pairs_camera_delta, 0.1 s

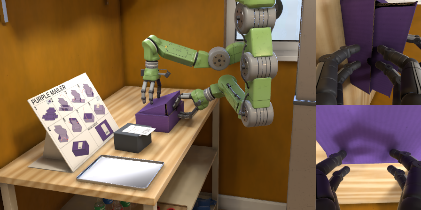R -30 -33 1879, -1 95 32, -33 30 -90, 80, tips 19 -48 147, 18 47 147, -18 47 147, -18 -47 147. L 95 21 1808, -80 41 43, -50 -86 -11, 30, tips 18 23 147, 18 -23 146, -18 -23 146, -18 23 147. Base. Camera 656, -4 -95 -31

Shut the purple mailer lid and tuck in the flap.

R: position x=+1 y=+2 z=+1 rotation rx=+0.2 ry=-0.2 rz=-0.3 grip=-1 thumb thumb_x=+0 thumb_y=+0 thumb_z=+0 index index_x=+0 index_y=+0 index_z=+0 middle middle_x=+0 middle_y=+0 middle_z=+0 ring ring_x=+0 ring_y=+0 ring_z=+0 | L: position x=-1 y=+1 z=+1 rotation rx=-0.1 ry=+0.1 rz=-0.3 grip=+2 thumb thumb_x=+0 thumb_y=+2 thumb_z=+1 index index_x=+0 index_y=-1 index_z=+0 middle middle_x=+0 middle_y=+0 middle_z=+0 ring ring_x=+0 ring_y=+0 ring_z=+0 | base forward=+0 left=+0 turn_left=+0.0
